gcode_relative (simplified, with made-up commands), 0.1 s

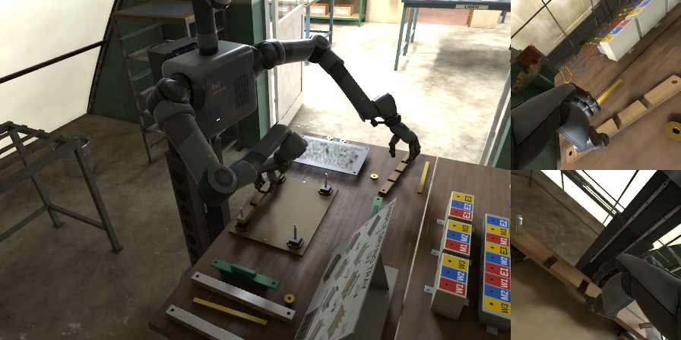R 229 20 57, -2 -2 -100, -98 -22 2, 22, tips 17 27 123, 25 66 125, 6 66 125, -14 65 121. L 565 464 71, 0 -1 -100, -100 -2 0, 44, tips 17 -17 124, 26 -77 125, 6 -77 125, -15 -77 121. Base. Camera 920 -827 893, -54 62 -57, 78 62 -6

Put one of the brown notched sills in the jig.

T1 G91 G1 X0.2 Y-0.2 Z-1.9 A0.0 B0.0 C0.0 S7.1
T2 G91 G1 X0.0 Y0.0 Z0.0 A0.0 B0.0 C0.0 S43.7
